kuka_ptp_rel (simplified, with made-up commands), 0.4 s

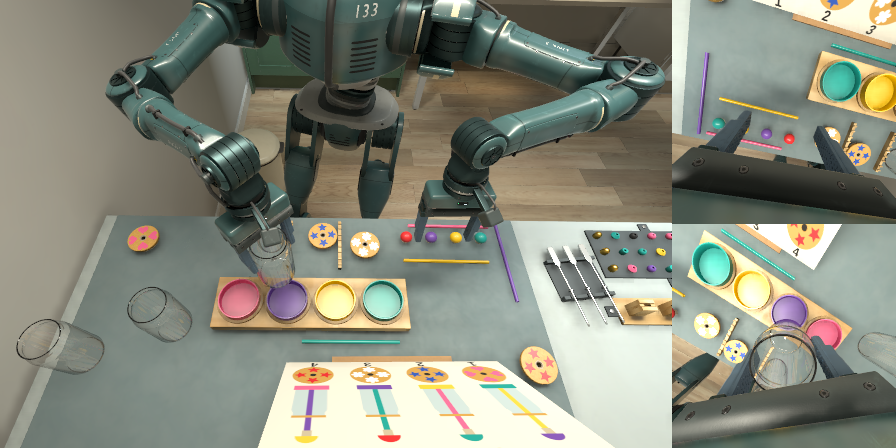R joints 81 16 -74 81 79 -92 4, 520 -14 186, 9 15 -99, 85 -52 -1, 74. L joints 93 71 -93 126 -99 86 -110, 393 292 164, 17 5 -98, 26 -97 0, 88. Torso joints 416. Base. Camera 770 156 726, -52 -11 -84, -24 97 2

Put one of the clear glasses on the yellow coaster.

R: PTP_REL {A1 1.50, A2 -16.27, A3 -0.77, A4 -16.45, A5 -2.57, A6 1.91, A7 -0.04}
R: GRIP(63.1)
